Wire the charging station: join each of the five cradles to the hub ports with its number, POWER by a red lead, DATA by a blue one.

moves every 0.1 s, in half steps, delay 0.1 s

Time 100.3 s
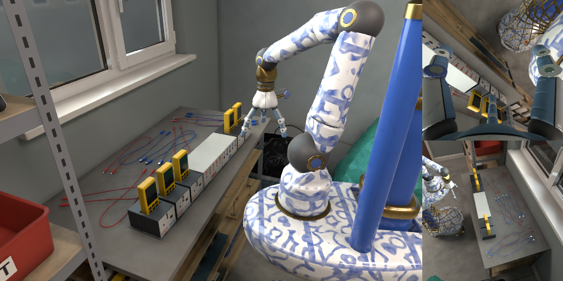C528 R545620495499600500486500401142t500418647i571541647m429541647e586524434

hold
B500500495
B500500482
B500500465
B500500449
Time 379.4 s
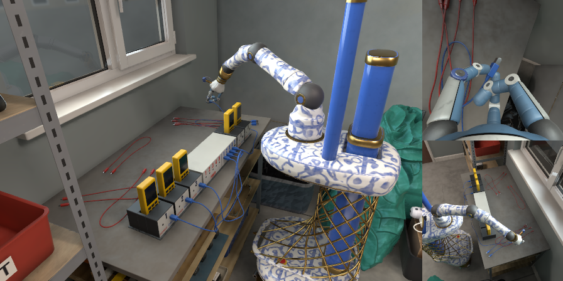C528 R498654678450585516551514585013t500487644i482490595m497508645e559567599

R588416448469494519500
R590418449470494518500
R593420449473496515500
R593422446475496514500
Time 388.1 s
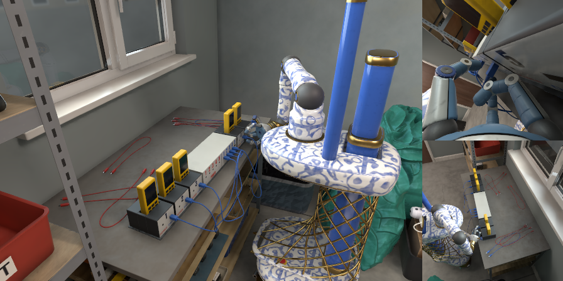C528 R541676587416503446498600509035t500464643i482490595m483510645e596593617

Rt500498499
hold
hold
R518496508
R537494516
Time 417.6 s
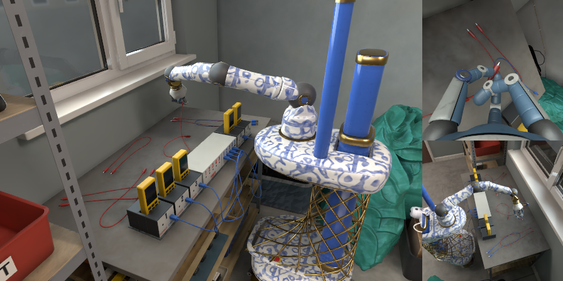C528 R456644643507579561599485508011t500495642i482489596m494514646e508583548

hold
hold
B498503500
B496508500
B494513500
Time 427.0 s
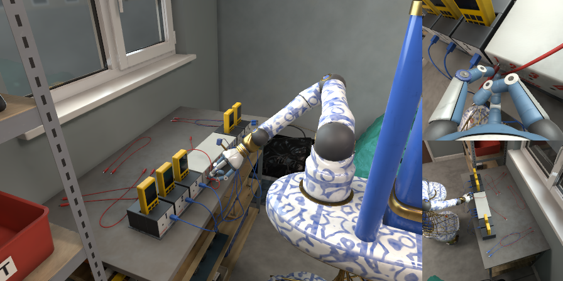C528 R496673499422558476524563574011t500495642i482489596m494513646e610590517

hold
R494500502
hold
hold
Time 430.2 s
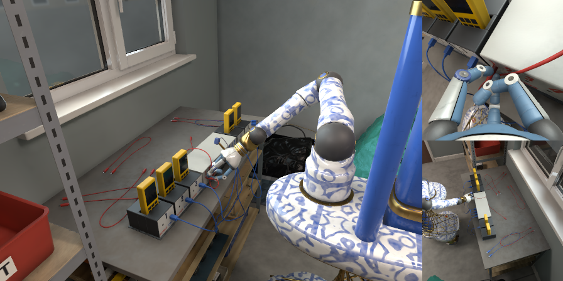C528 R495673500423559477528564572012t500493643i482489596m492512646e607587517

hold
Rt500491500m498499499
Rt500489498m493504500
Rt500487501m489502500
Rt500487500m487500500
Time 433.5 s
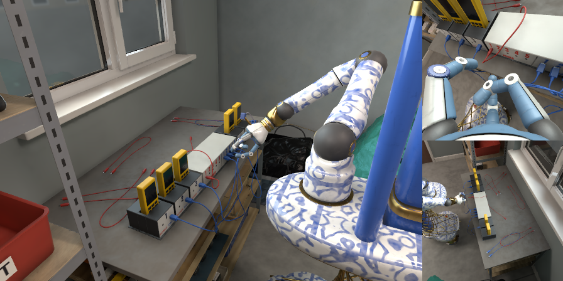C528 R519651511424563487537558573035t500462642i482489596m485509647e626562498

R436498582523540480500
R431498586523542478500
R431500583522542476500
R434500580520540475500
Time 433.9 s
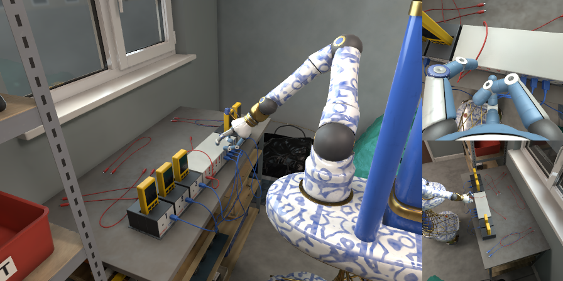C528 R505651530435573518563540566035t500462642i482489596m485509647e596546498

R442496571519534476500
R453494559516528481500
R465496546512522487500
R475498532509518489500
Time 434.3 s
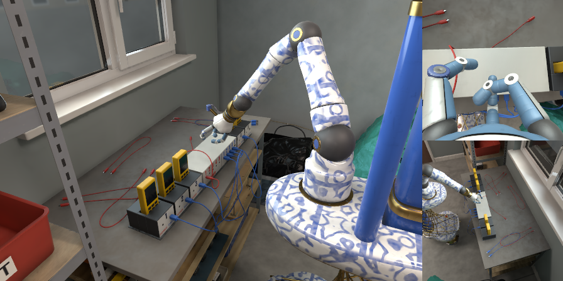C528 R494650545452578540582523553035t500463642i482489596m485509647e564540488

R486498517
hold
R503498503502502499500
hold
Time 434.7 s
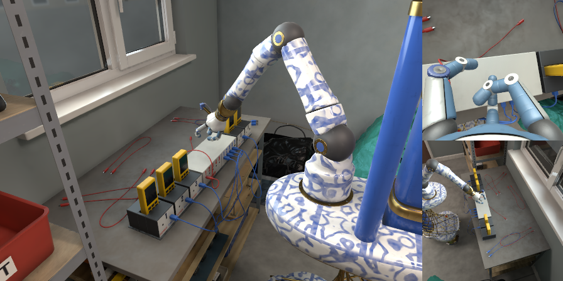C528 R492650548457579545585519549035t500463642i482489596m485509647e557540484

R499500498
hold
B505493500
B515482500
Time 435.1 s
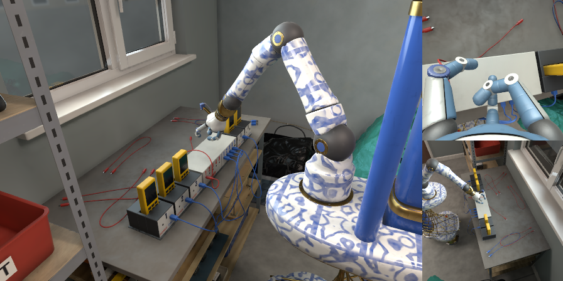C528 R492650548458578545586518548035t500463642i482489596m485509647e557540485

B524471500
B529464500
B529464500
B523471500
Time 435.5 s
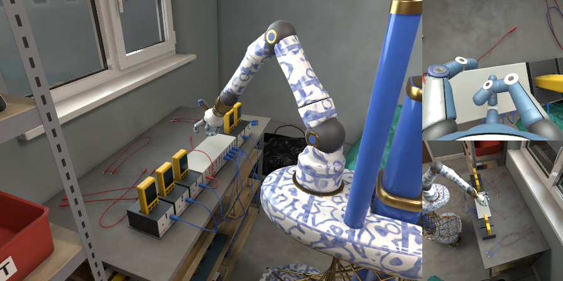C528 R488650565458579545586518548035t500463642i482489596m485509647e553540503

B514483500
hold
hold
hold
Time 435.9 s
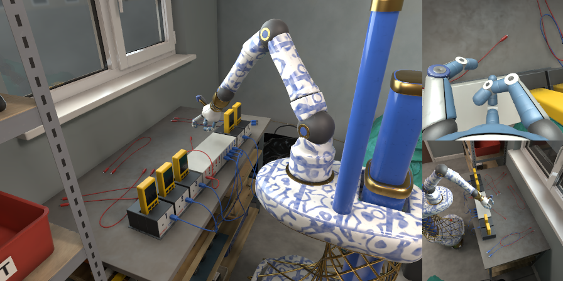C528 R487650573458579545586518548035t500463642i482489596m485509647e552540508

hold
hold
hold
R490508516502508493500
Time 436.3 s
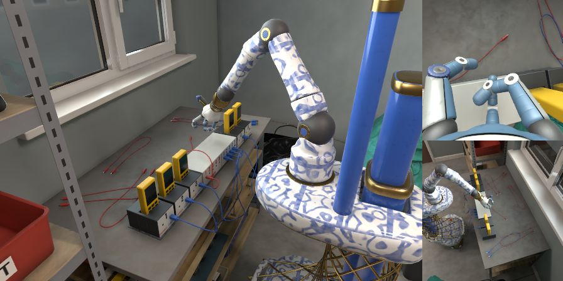C528 R487650572458579545586518548035t500463642i482489596m485509647e552540508

R477514535502516487500
R463518545505520485500
R462518551508524482500e347576418
R459526556510528478500e347612418
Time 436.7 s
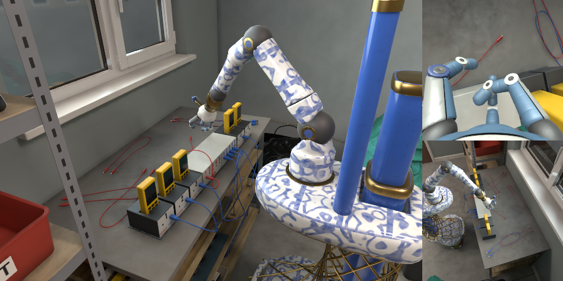C528 R482653581470581551592510538035t500463642i482489596m485509647e526550495

R456540562510532475500
R459548559510532475500
R468550546509526479500
R482544531508520485500
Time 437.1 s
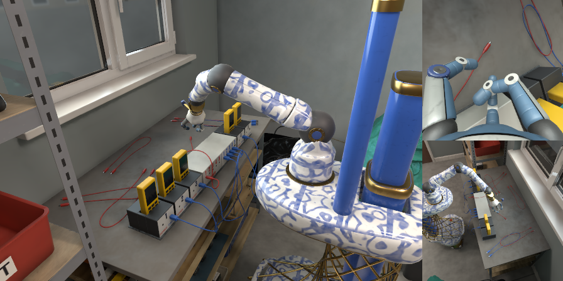C528 R474662594496581559598492517035t500463642i482489596m485509647e503582488

R491536523505514490500
R496524514503508495500
R500512506
hold
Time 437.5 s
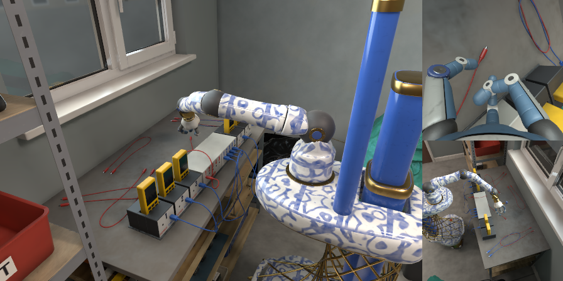C528 R473668598507579561599485508035t500463642i482489596m485509647e501594490

hold
hold
Rm511494498
hold
hold
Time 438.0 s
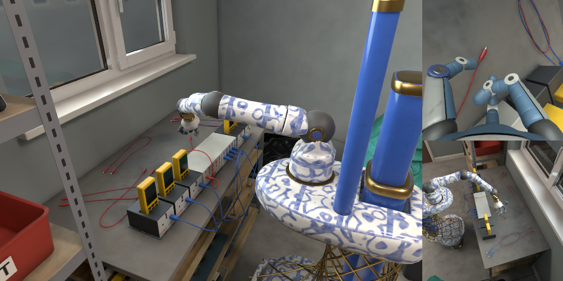C528 R473669598507579561599485508031t500463642i482489596m489506646e501593490

hold
Rm502499499
hold
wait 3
R497512515500502500500
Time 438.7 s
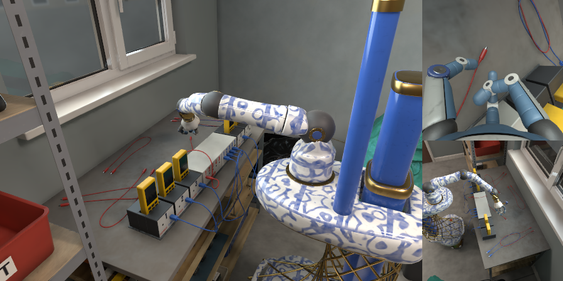C528 R473668598507579561599485508026t500463642i482489596m496503644e501593490

R494524529
R493536538
R493538535500500500500
R495536522
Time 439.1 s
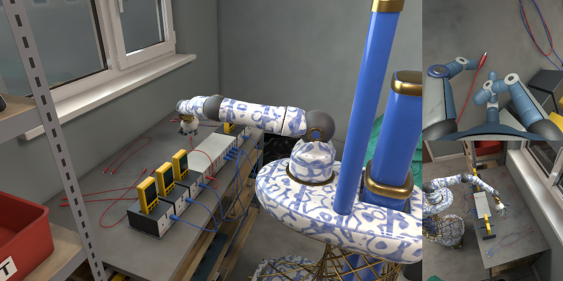C528 R471674604508579561599485507026t500463642i482489596m496503644e504603499

R496530511
R498522504
R500516500
R500512500
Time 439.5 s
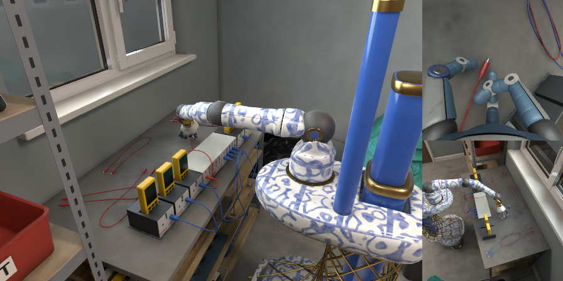C528 R471680607508579561599485507026t500463642i482489596m496503644e506607502

R500508500
R500504500
Rt500501498
hold
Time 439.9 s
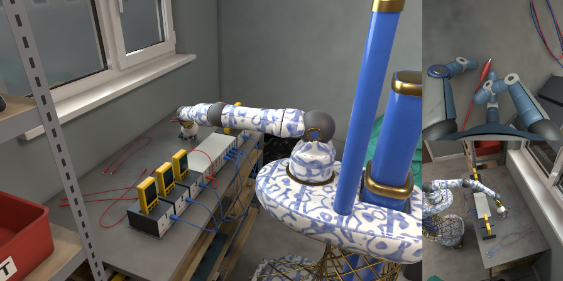C528 R470681607507579561599485507026t500464641i482489596m496503644e506608502

hold
hold
Rt500515500
Rt500514500
hold
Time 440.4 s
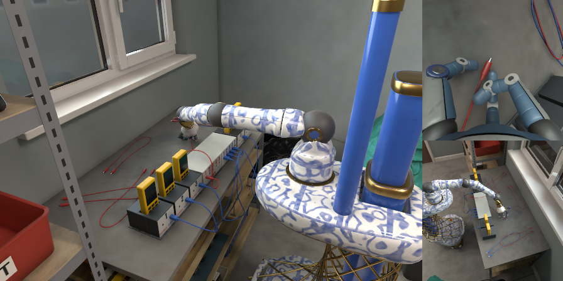C528 R471682607508579561599485507020t500472640i482489596m496502644e506608502

hold
hold
hold
Rt500502500
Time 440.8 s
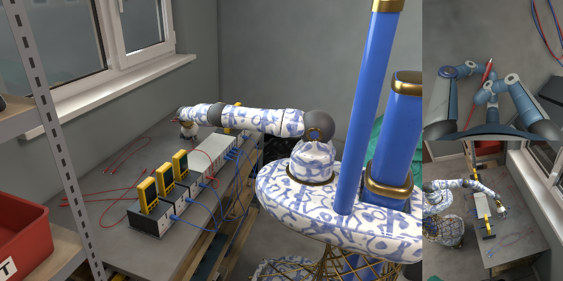C528 R471682607508579561599485507016t500478639i482489596m496503644e506608502

hold
Rt500502499
Rt500504499m500499500
Rt500506499m500498500
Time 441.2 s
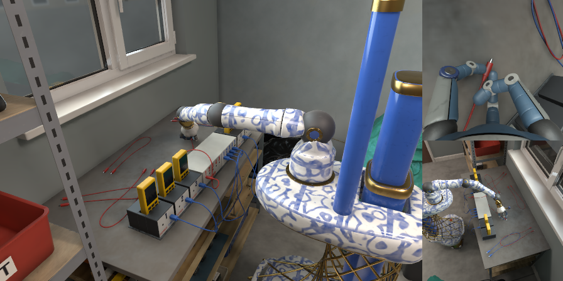C528 R471682607508579561599485507015t500479639i482489596m496503644e506608502

Rt500511500m500497499
Rt500516500m501496499
Rt500516498m501494497
Rt500519494m502489496
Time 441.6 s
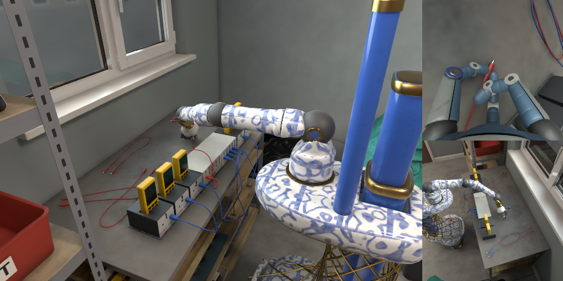C528 R470681606508579561599485507012t500487642i482489596m495507646e506608502

Rt500524487m504483493
Rm508479490
Rt500518489m510478489
hold
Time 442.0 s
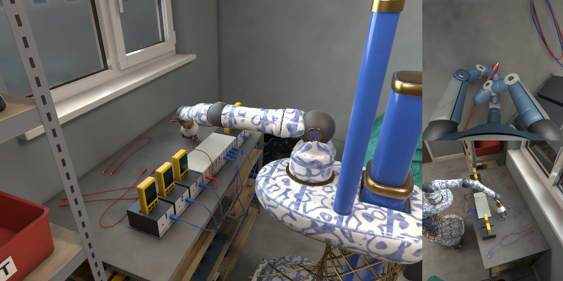C528 R471681607508579561599485507011t500494643i482489596m494512646e506608502

hold
hold
hold
hold
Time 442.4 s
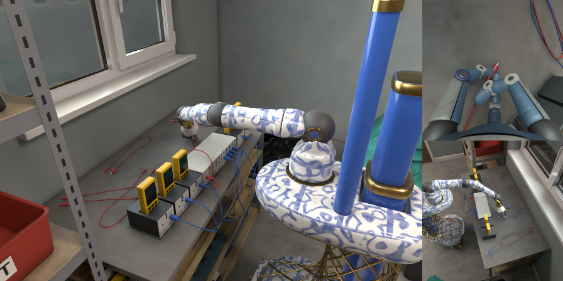C528 R471681607508579561599485507011t500493643i482489596m495512646e506608502

R500482494
R499462490
R497446487
R500444487
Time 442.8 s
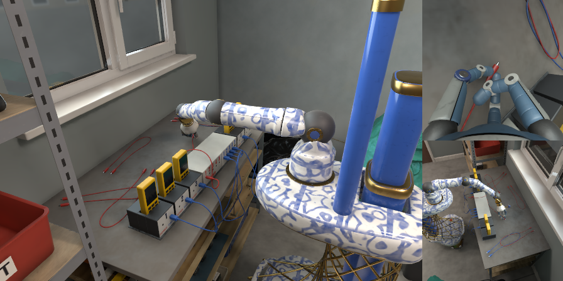C528 R470674605507579561599485507011t500493643i482489596m495512646e504602499

R498452489
R498464491
R499480496
hold
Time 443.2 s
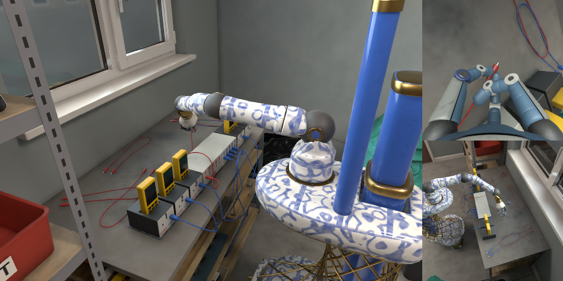C528 R470667603508579561599485507011t500493643i482489596m495512646e503596496

hold
hold
R500478487
R501452473501496502500
R500426457500494503500
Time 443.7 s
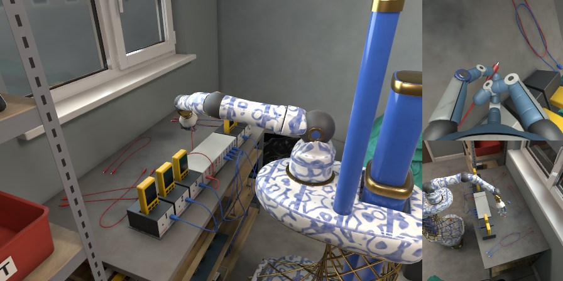C528 R470664601507579561599485507011t500493643i482489596m495512646e502591492

R501410446498492504500
R500398439498492504500
R502392435501490504500
R505392435501490504500e524414427
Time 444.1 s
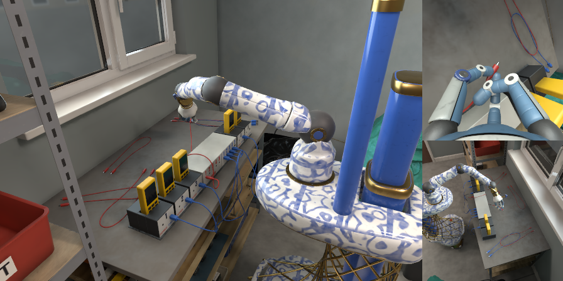C528 R470644589500579561598489514011t500493643i482489596m495512646e504571478

R508392435500492506500
R509394434501492507500
R515394432502492509500
R521394432501492507500
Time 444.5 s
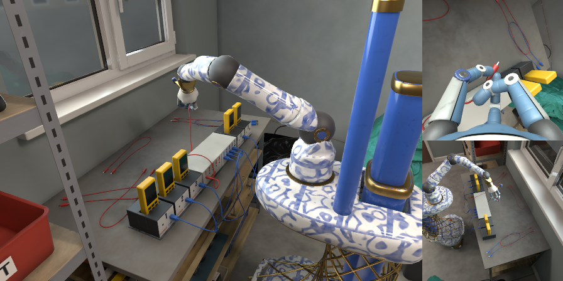C528 R472621574491578562598494521011t500493643i482489596m495512646e514552462

R525396431502492506500
R529398430502494506500
R531398429501494504500
R535400430500492503500
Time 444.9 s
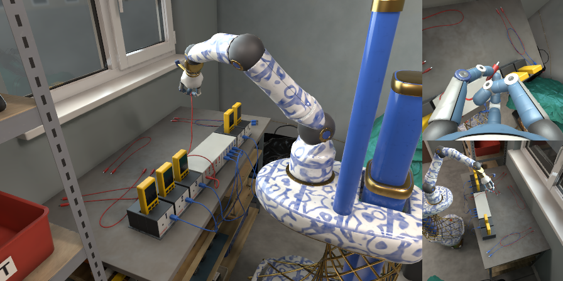C528 R477599559483577562596500527011t500493643i482489596m495512646e530538448

R538402431500492503500
R539400429501494504500
R539404429501494504500
R533418440500496503500
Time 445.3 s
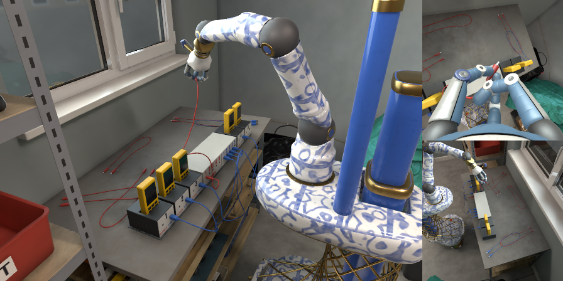C528 R485579544476576561594503533011t500493643i482489596m495512646e548530437

R526436454500498500500
R518452466500498500500
R513464475501498502500
R508478488
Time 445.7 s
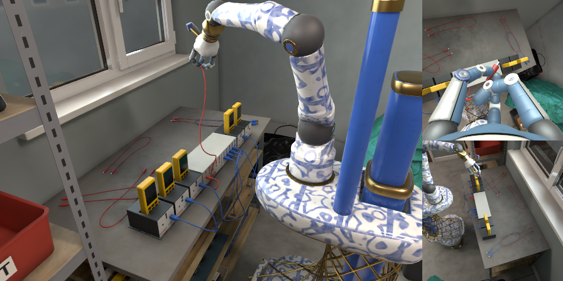C528 R490567534473575560593504536011t500493643i482489596m495512646e555530430

R502492496
hold
hold
hold
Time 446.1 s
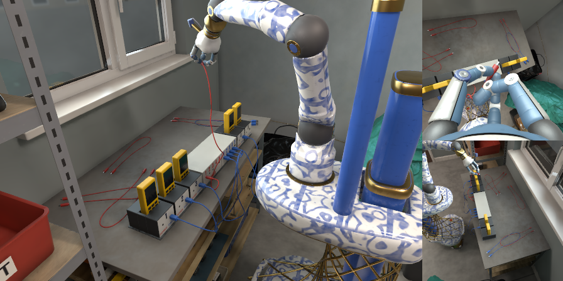C528 R491565533473575560593504536011t500493643i482489596m495512646e555530430

hold
B498503500
B495507500
B491511500
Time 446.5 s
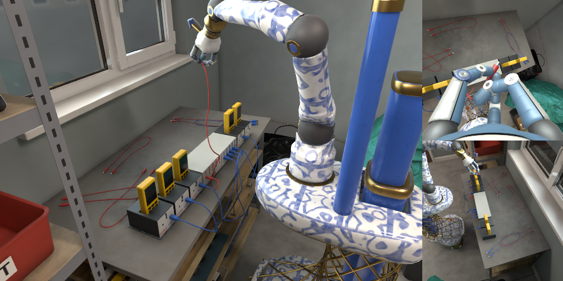C528 R491565533473575560593504536011t500493643i482489596m495512646e555530428

B487516500
B484520500
B481524500
B479527500
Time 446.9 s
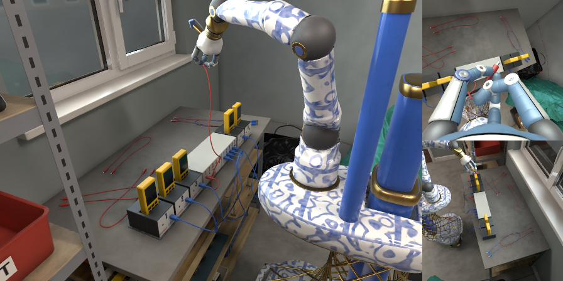C528 R493565523473575560593504536011t500493643i482489596m495512646e558530418

B477529500
B475531500
B473533500
B473534501
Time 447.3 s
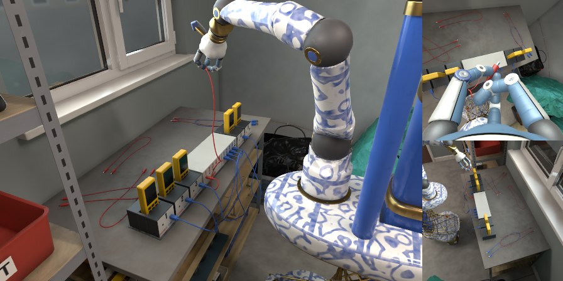C528 R496565507473575560593504536011t500493643i482489596m495512646e561530401

B474533501
B475532500
B475531500
B477529500
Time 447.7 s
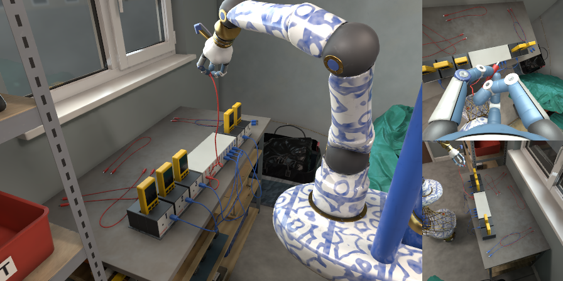C528 R500565489473575560593504536011t500493643i482489596m495512646e564530383

B479526500
B482523500
B485519500
B489514500
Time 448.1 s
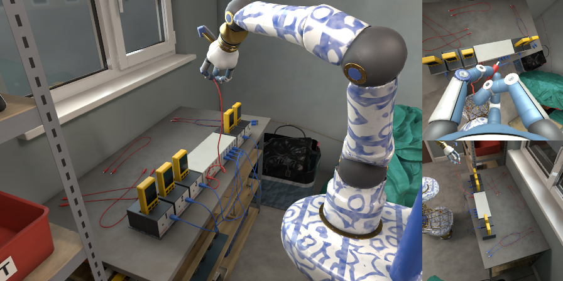C528 R502565474473575560593504536011t500493643i482489596m495512646e567530370

B492510500
B496505500
hold
hold
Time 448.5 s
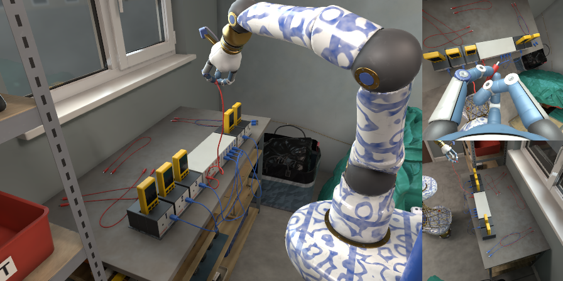C528 R503565470473575560593504536011t500493643i482489596m495512646e567530367

hold
hold
Re488508492
Re474516485
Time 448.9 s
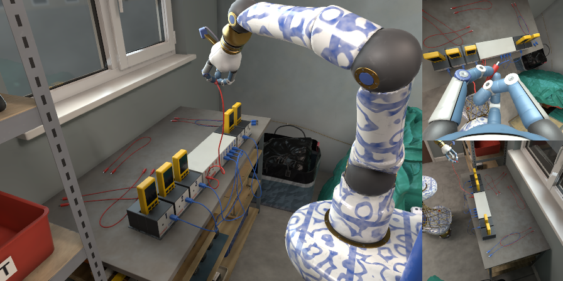C528 R503565470473575560593504536011t500493643i482489596m495512646e566531366

R502494499500498500500e479514484
R512474492498494501500
R524450482500490503500
R531424465500486506500
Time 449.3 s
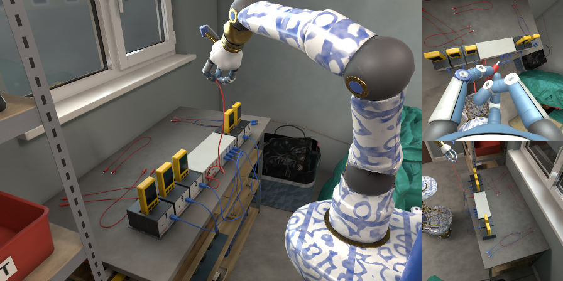C528 R505561469471575559592505539011t500493643i482489596m495512646e567532364

R530412446500482506500
R527416424498480504500
R521430405498480504500
R511456390498484501500e519532442
